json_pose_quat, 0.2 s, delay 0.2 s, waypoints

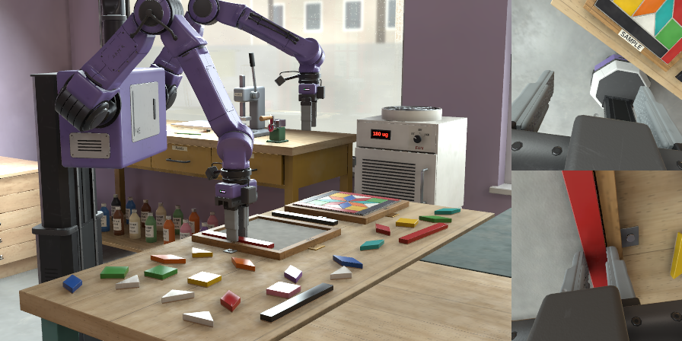R 447 -262 30, 0 0 -100, -41 -91 0, 24. L 529 294 224, 0 0 -100, 0 -100 0, 94. Base. Camera 832 -1747 445, -22 96 -17, 98 22 -1
{"right": {"position": [0.447, -0.262, 0.030], "rotation": [0.002, -0.977, 0.212, -0.001], "gripper": 0.024}, "left": {"position": [0.529, 0.294, 0.224], "rotation": [0.000, 1.000, 0.000, 0.000], "gripper": 0.094}, "base": [0.000, 0.000, 0.000]}

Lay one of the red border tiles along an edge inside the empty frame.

{"right": {"position": [0.447, -0.262, 0.031], "rotation": [0.002, -0.977, 0.215, 0.001], "gripper": 0.031}, "left": {"position": [0.529, 0.295, 0.224]}, "base": [0.000, 0.000, 0.001]}
